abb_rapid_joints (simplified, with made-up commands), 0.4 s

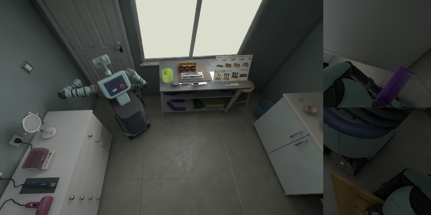R joints 14 32 -23 88 61 -75 -47, 291 -272 245, -18 -39 -90, -1 92 -40, 0, tips 12 33 104, 18 45 105, 3 46 105. L joints 67 101 -50 125 148 -116 -124, 412 350 634, 6 -24 -97, 91 -38 15, 0, tips 13 -31 104, 18 -41 105, 4 -42 105. Torso joints 9. Base. Camera -1147 208 1996, 47 -32 -82, -61 -80 -4
T_ROB_R: MoveAbsJ [13.6,31.8,-23.1,87.7,60.9,-74.8,-47.0], v10, fine, tool0;
T_ROB_R: g_MoveTo 0.0;
T_ROB_R: Set_thumb [12.4,33.2,104.4];
T_ROB_R: Set_index [18.0,45.2,105.5];
T_ROB_R: Set_middle [3.1,46.3,105.0];
T_ROB_L: MoveAbsJ [67.3,100.5,-50.3,124.6,147.8,-116.5,-124.2], v10, fine, tool0;
T_ROB_L: g_MoveTo 0.0;
T_ROB_L: Set_thumb [12.7,-30.8,104.2];
T_ROB_L: Set_index [18.0,-41.3,105.2];
T_ROB_L: Set_middle [3.6,-41.7,105.2];
Set_torso [9.2];
Set_base [0.0,0.0,0.0];

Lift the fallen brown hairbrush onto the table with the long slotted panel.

T_ROB_R: MoveAbsJ [13.7,33.3,-21.4,83.4,68.6,-70.9,-56.5], v50, fine, tool0;
T_ROB_R: Set_thumb [14.6,54.1,94.6];
T_ROB_R: Set_index [16.8,33.5,100.5];
T_ROB_R: Set_middle [3.6,39.9,101.9];
T_ROB_L: Set_thumb [13.3,-43.0,100.1];
T_ROB_L: Set_index [17.4,-36.2,103.7];
T_ROB_L: Set_middle [4.0,-37.2,102.7];
Set_base [-0.1,0.0,0.0];
